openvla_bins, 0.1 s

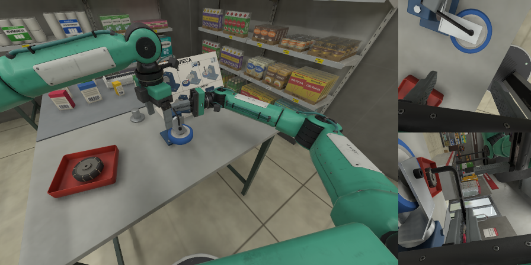R -96 -100 600, -92 26 -30, 1 -73 -68, 6. L -126 -48 478, -1 73 69, 70 49 -52, 90. Base. Camera 1373, 0 -73 -69

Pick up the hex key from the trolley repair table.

128 129 130 128 128 128 0 128 128 128 128 128 128 208 128 128 128
